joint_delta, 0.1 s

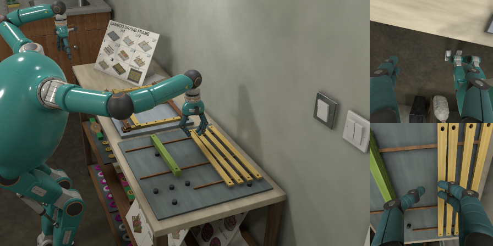R joints 84 96 -48 80 98 -93 19, 522 -514 93, 4 1 -100, 98 -17 4, 25, tips 0 -21 145, 12 21 147, -12 20 146. L joints 124 130 -69 132 -60 103 -56, 290 404 191, 0 0 -100, 0 -100 0, 126, tips 0 75 145, 12 -74 147, -12 -74 147. Torso joints 356. Base. Camera -269 -1778 958, 45 75 -48, 86 -51 0

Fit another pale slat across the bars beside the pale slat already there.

R496470496403472506423501t500500500i500500500m500500500 L500500499500500500500500 B500500500
